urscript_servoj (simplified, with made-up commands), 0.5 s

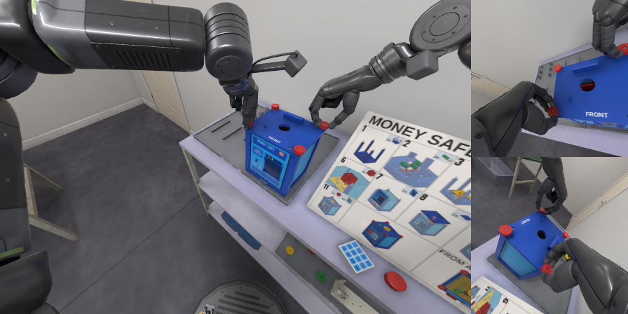R joints 119 42 -92 85 118 -70 -24, 545 -138 223, -1 -3 -100, 38 92 -3, 15, tips 15 31 124, 24 61 124, 7 62 125, -10 40 61, -21 39 56. L joints 138 27 -111 104 88 -69 74, 525 64 219, -1 -1 -100, -100 4 1, 15, tips 15 -31 124, 23 -63 125, 5 -60 124, -10 -40 63, -21 -39 57. Torso joints 189. Base. Head 12 38. Camera 155 16 472, 67 16 -73, 20 -98 -3
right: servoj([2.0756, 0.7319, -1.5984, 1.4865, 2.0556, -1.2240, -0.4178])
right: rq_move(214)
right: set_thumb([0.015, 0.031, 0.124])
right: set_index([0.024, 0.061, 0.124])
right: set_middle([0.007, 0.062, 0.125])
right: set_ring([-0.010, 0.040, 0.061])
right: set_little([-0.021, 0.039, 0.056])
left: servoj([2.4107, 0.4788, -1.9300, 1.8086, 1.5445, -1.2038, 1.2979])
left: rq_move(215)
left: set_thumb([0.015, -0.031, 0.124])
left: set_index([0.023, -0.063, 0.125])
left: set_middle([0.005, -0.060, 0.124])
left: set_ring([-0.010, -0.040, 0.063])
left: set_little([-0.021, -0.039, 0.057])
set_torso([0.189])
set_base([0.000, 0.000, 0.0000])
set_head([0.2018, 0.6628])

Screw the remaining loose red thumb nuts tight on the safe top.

right: servoj([2.3872, 0.6856, -1.9225, 1.7896, 1.5730, -1.1453, 0.9170])
right: rq_move(252)
right: set_thumb([0.017, 0.045, 0.119])
right: set_index([0.022, 0.056, 0.123])
right: set_middle([0.006, 0.054, 0.122])
right: set_ring([-0.009, 0.041, 0.057])
right: set_little([-0.021, 0.040, 0.052])
left: servoj([2.1502, 0.6481, -1.6652, 1.6447, 1.9382, -1.0563, -0.0163])
left: rq_move(253)
left: set_thumb([0.016, -0.042, 0.120])
left: set_index([0.023, -0.055, 0.123])
left: set_middle([0.006, -0.055, 0.122])
left: set_ring([-0.010, -0.040, 0.059])
left: set_little([-0.021, -0.040, 0.053])
set_torso([0.186])
set_base([0.000, 0.000, -0.0001])
